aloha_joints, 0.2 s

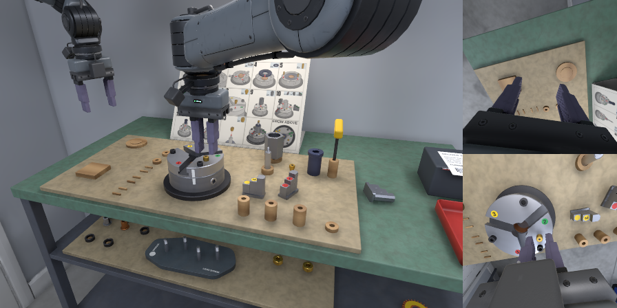R joints -12 9 -51 99 33 -83 19, 236 -30 119, 1 0 -100, 1 -100 0, 21. L joints 18 56 -50 101 -68 -37 0, 331 330 160, 0 0 -100, 91 -40 0, 62. Torso joints 786. Base. Camera -302 -285 382, 85 31 -43, 33 -94 -2
[0.313, 0.975, -0.875, 1.756, -1.182, -0.643, -0.008, 0.66, -0.202, 0.162, -0.893, 1.730, 0.569, -1.457, 0.326, 0.23, 0.786, 0.000, 0.000, 0.000]

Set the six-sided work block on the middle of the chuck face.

[0.314, 0.976, -0.875, 1.755, -1.183, -0.643, -0.008, 0.66, -0.191, 0.138, -0.789, 1.733, 0.523, -1.487, 0.266, 0.65, 0.786, 0.000, 0.000, 0.000]
